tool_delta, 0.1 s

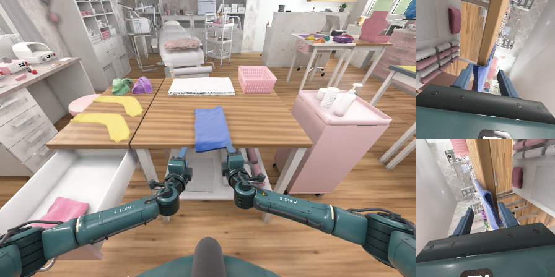R 80 461 461, -12 18 98, 2 98 -18, 55. L -89 468 444, 11 18 98, -2 -98 18, 55. Base. Head 0 40. Camera 1280, 0 64 77, 100 0 0

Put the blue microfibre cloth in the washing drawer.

R497514501513499498500 L485486512488497501500 B500500500
